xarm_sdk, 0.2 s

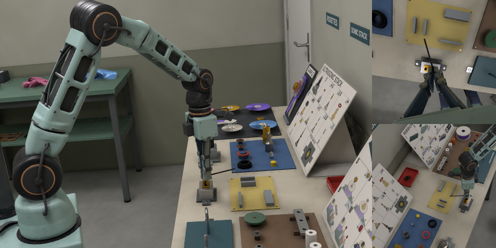R 473 159 77, 0 0 -100, 10 -99 0, 3. Base. Camera 131 -1048 646, 23 92 -31, 96 -27 -10
arm.set_servo_cartesian([473.3, 158.5, 77.0, -179.8, 0.0, 5.9])
arm.set_gripper_position(18)
base.move(0.0, 0.0, 0.0)

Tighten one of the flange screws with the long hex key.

arm.set_servo_cartesian([472.4, 156.5, 77.0, -179.8, 0.0, -15.1])
arm.set_gripper_position(0)
